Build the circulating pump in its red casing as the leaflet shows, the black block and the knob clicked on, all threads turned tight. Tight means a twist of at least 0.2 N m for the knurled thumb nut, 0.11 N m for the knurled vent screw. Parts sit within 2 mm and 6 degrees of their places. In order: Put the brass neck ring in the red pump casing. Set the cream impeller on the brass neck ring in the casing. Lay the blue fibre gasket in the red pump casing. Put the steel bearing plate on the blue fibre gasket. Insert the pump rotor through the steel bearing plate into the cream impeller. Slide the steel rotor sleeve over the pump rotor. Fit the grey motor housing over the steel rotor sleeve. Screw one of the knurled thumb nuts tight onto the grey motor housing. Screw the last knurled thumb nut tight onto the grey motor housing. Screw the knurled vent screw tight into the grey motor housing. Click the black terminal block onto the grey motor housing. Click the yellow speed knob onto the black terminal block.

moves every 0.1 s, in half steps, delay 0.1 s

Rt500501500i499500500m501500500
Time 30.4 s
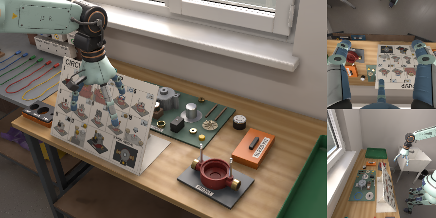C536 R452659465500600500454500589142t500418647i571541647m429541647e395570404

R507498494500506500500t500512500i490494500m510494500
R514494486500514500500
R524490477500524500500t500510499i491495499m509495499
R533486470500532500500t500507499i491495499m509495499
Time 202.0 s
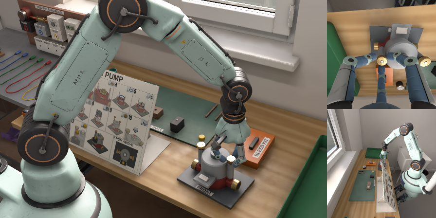C536 R539707458500600500462500593027t500479646i519511647m482510646e475584452

R500500500500510500500i499500500m504498500
R500500500500520500500t500504501i500500499m499500500
R500500500500552500500t500502499i494497497m505497497
R500500500500584500500t500509495i485491492m513492492
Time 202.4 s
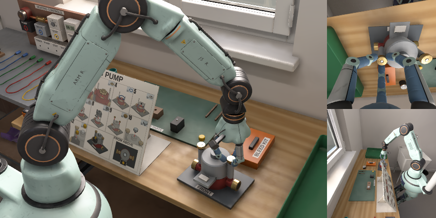C536 R539707458500600500472500596023t500482647i518510647m483510647e475584452

R500500500500600500500t500515492i478488488m521487488
R500500500500604500500t500517491i476487486m522486486
R502498501500604500500t500517491i475488485m522487486
R500498500500602500500
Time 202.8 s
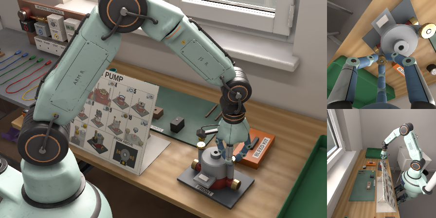C536 R539707458500600500540500592019t500483646i516508646m485509646e475584452

R500498500500600500500
R502498501500602500500
R502498501500604500500
R502498501500604500500
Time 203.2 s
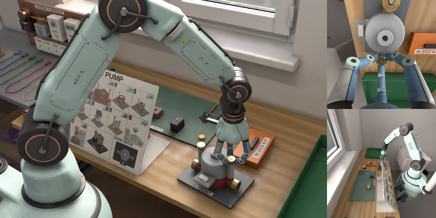C536 R539707458500600500593500537019t500483646i516508646m485508646e475584452

R502498501500602500500
R502498501500602500500
R502498501501602498500
R503498499501602498500t500518490i477489486
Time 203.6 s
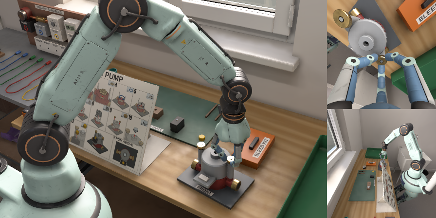C536 R539707458500600500592500460019t500482646i516508646m485508646e475584452

R503498499500602500500
R502498501500600500500
R503498499500590500500
R503498499500578500500
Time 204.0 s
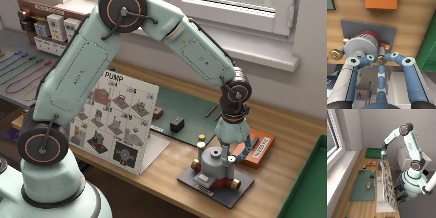C536 R539707458500600500539500408019t500483646i516508646m485508646e475584452

R503498499500562500500
R503498499500548500500
R503498499500528500500
hold
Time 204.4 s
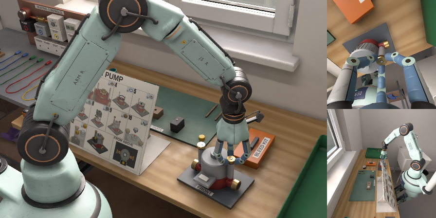C536 R539707458500600500494500400019t500483646i516508646m485509646e475584452

hold
R503498499501524498500i476490486m521486486
R503498499501542498500
R503498499500530500500
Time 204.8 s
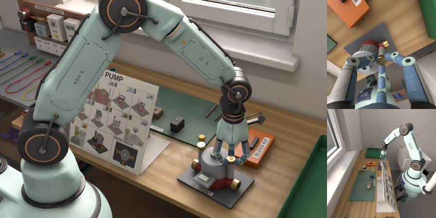C536 R539707458500600500484500401019t500483646i516507646m485509646e475584452

hold
Ri475492486m520485486
hold
R503498499500504500500
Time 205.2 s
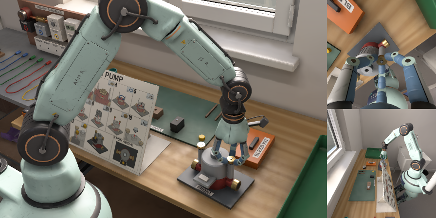C536 R539707458500600500466500406019t500483646i517507646m486510646e475584452

R503498499500524500500
R503498499500540500500m520484486
R503498499500530500500
hold
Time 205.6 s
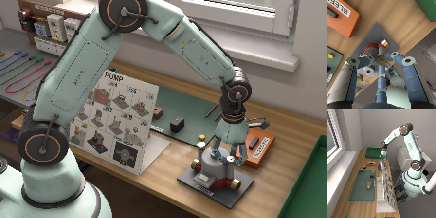C536 R539707458500600500452500412019t500483646i517507646m486510646e475584452

Ri474494486m519482486
hold
Rt500514493i480495491m515488491
R503498499501498498500t500505498i493498497m505495497
R501498498501492498500t500499500i501500500m499500500
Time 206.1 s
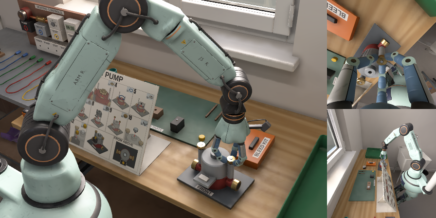C536 R539707458499600500448500415019t500483646i517507646m486511646e475584452

R501500496500480500500t500497500i503501500m498501500
R503500499500468500500t500496500i503502500m497502500
R502500501500462500500
R500500500500464500500t500499500
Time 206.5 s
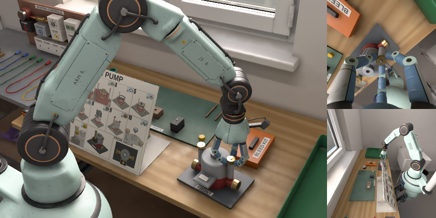C536 R539707458500600500461500408026t500479646i519508646m483512646e475584452

R498500499500478500500
R498500499500492500500t500499500i501502500m498500500
R500500500t500498500
Ri500502500m498499500
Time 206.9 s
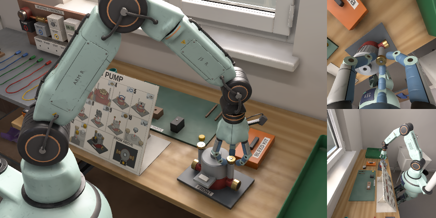C536 R539707458500600500478500403029t500478646i521509646m481513646e475584452

Rt500504500i495499500m503497500
Rt500504500
hold
R499500502t500504500i496498500m504497500
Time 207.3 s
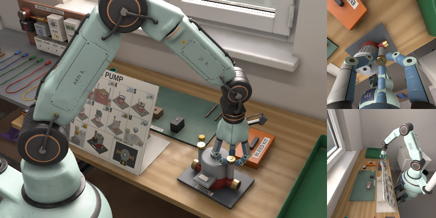C536 R539707458500600500478500403025t500480646i518510647m482511646e475584452

Ri496498500m499500500
Rt500504498i493496496m507495496
R500500500t500517491i477486485m523486485
Rt500523486i470482476m531482477
Ri471483478m529483479
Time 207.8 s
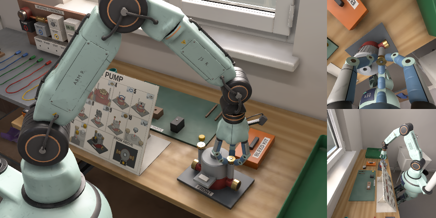C536 R539707458500600500478500403019t500483645i515508646m484509646e475584452

Ri471483478m530483479
Rt500525485i468481474m533482475
R500498500500502500500t500525484i467481473m533481473
R500498500500504500500t500527482i466480470m535480471
R500498500500512500500t500530480i463478466m538479467
R500498500500520500500
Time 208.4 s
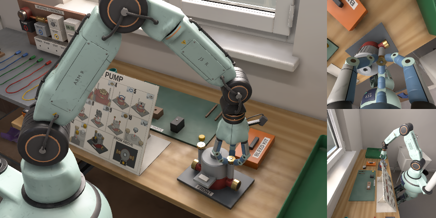C536 R539707458500600500475500403018t500483645i515508645m485509645e475584452

R500498500500522500500
R500498500500522500500i462480466m536477467
R500498500500522500500
R502498501500522500500
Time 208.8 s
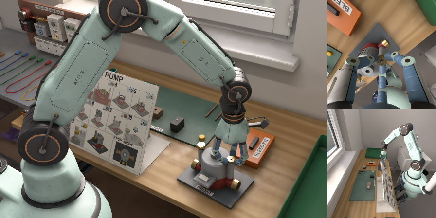C536 R539707458500600500459500409018t500483645i516506645m487511645e475584452

R503498499500524500500i459483465m533475468
R503498499500524500500
R503498499500522500500m531473468
R503496499500524500500i458486465
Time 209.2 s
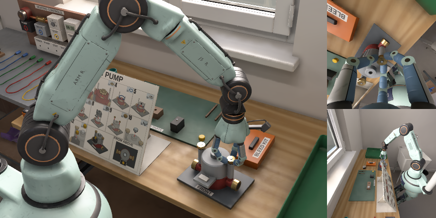C536 R539707458500600500444500417018t500483645i517504645m489513645e475584452

R501498498500524500500m530470468
R500498500500522500500t500525485i463491474m526471475
Rt500521488i468496480m520472480
R499496502500504500500t501524486i464495476m523470476
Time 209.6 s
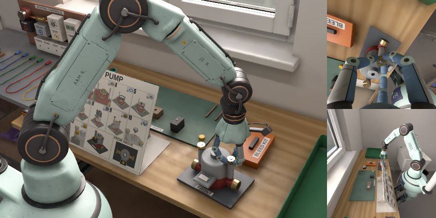C536 R539707458500600500431500427018t500484645i516502645m489515645e475584452

Rt501527483i461493472m527468471
R497498501t501529480i458491467m530466466
R497498501498502499500t501529480i458492467
R497496501498512499500t501529480m529465465
R497496501500522500500t501529480i458493468m529464466
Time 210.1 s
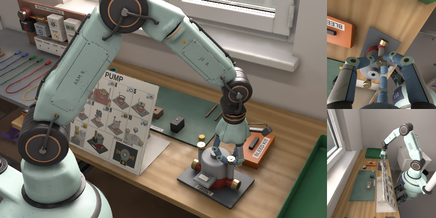C536 R539707458500600500430500429017t500484644i515502645m489515645e475584452

hold
R497496501500506500500t501529480i458495468m528463465
hold
Rt501529480i458496468m527462465
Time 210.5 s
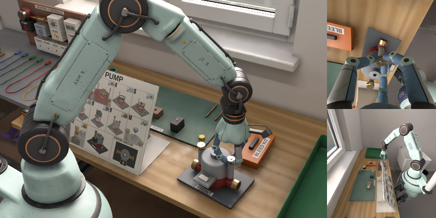C536 R539707458500600500424500435017t500484645i515502644m489514645e475584452

R497496501500504500500t501529480i457497469m527461465
R497496503500512500500t501529480
R497498503500522500500t501529480i457497469m527461464
Rt502529480i457498469m527460464
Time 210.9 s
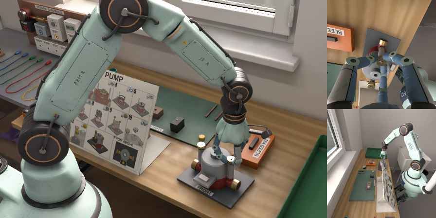C536 R539707458500600500421500439017t500484644i515503645m488514645e475584452

R497496503500508500500t502529480
Rt502529480i457499469m526459464
Rt502529480
R497498503500504500500t502529480i456500469
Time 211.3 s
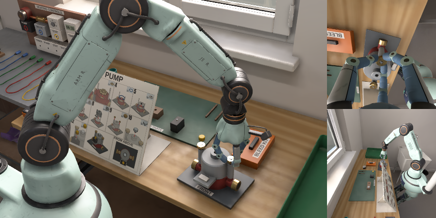C536 R539707458500600500418500443017t500484644i515503645m488514645e475584452

R497498503500514500500t502529480
R497496503500522500500t502529480
R499496504500516500500t502529480
R499498504500508500500t502529480i456501468
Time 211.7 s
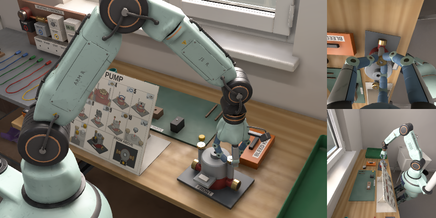C536 R539707458500600500413500451017t500484644i515503645m488515645e475584452

Rt502529480m526458463
Rt502529480
R497496503500504500500t502529480
R497496503500514500500t502529480
R497498503500524500500t502529480
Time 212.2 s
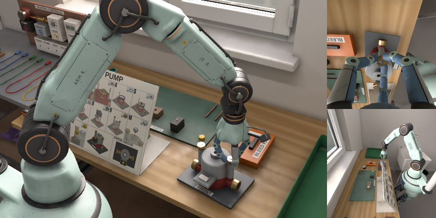C536 R539707458500600500412500453017t500484644i515503645m489515645e475584452

R497496503500518500500t502529480
Rt502529481i455501468
Rt502529481
Rt502529481
R497496503500504500500t502529480
R497496503500514500500t503529480
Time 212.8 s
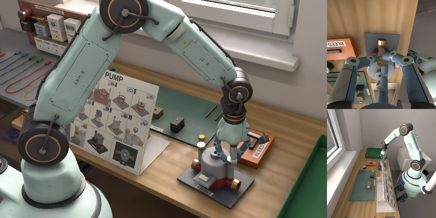C536 R539707458500600500408500461017t500484644i515502645m489516645e475584452

R497496503500524500500t503529480i455501467
R497496503500520500500t503529480
Rt503528481
Rt503528481i458503469
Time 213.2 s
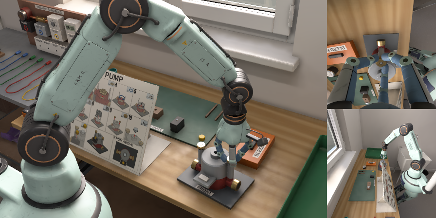C536 R539707457500600500404500471016t500485644i513501644m490517645e475584452

Rt503528481
Rt502522487i464497474m527464468
Rt501508496i487500494m512487492
R497494507t500499500i501500500m499500500
R497492507t500497500i502503500m497501500
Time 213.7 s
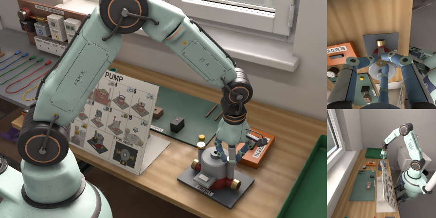C536 R539707457500600500404500472017t500484644i514499644m490517645e475584452

R496486505t500496499i502503499m495501500
R495464507500496500500t500497500i500503499m496501500
R493448512500492500500t500499500
R485456535500478500500t500499501i504506501m496498501
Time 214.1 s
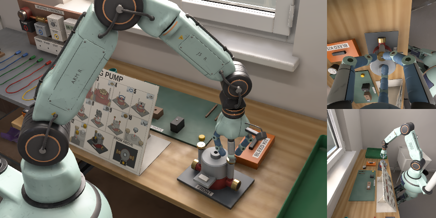C536 R539703458500600500404500471025t500480644i518502644m486519645e473582452

R474480561500460500500t500497502i504507502m494496501
R462502588500442500500t500496502i504507502m494495501
R455516607500428500500i502505502
R451520616500422500500m497498501
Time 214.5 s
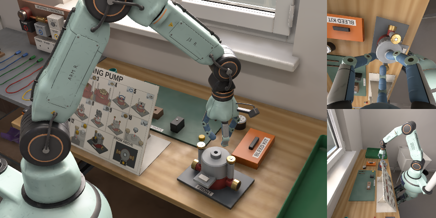C536 R532698474500600500420500439032t500476646i521510646m480515646e467579456

R448522619500420500500t500499500i501502500
R443522620502418501500m499499500
R443522615502420501500i500501500
R437522613502420501500
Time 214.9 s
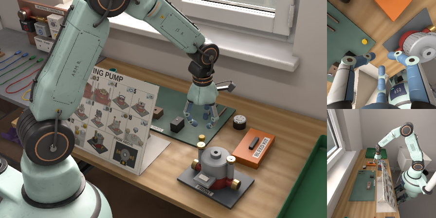C536 R522702497500600499463500407034t500475646i522512646m478513647e464581467

R432522611502418501500
R427522607502418501500
R422522603502420501500
R416522603502418501500
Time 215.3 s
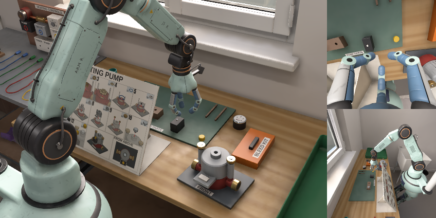C536 R504708525500600500532499405034t500475646i522513647m478513646e460584478

R413524597500420500500
R410522596502420501500
R409522592501422503500
R413522587501424503500
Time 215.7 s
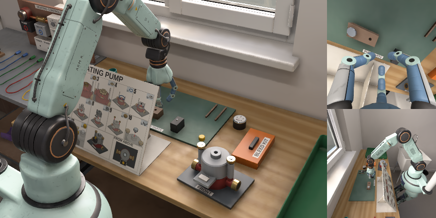C536 R484713546501600500581499441034t500475646i522513647m478513646e453589490

R420522581502430501500
R444524558502450501500
R466528534502470501500
R485518516502486501500
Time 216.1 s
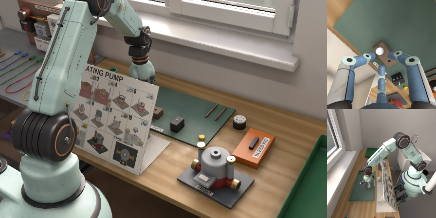C536 R469718561500600500599500483034t500475646i522513647m478513646e447595500

hold
R500500500
hold
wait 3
R500514494
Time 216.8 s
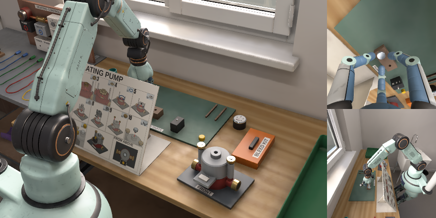C536 R468720562500600500599500486034t500475646i522513647m478513646e447597502

R502530490
R502536494
R501532498
R500518500
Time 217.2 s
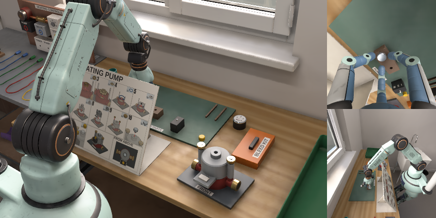C536 R468725561500600500599500486034t500475646i522513647m478513646e448599503

R500506500
hold
Rm499500501
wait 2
Rt500504501i496498500m503498501
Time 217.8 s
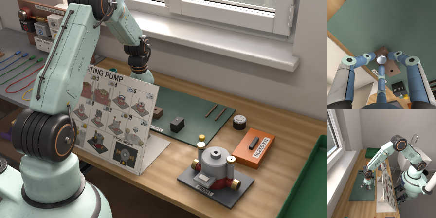C536 R468727561500600500599500486034t500475646i522513647m478513646e448600504

Rt500504500
Rt500505500i495497500m504498500
Rt500505500i498499500m505497500
Rt500505500i500500499m505497500
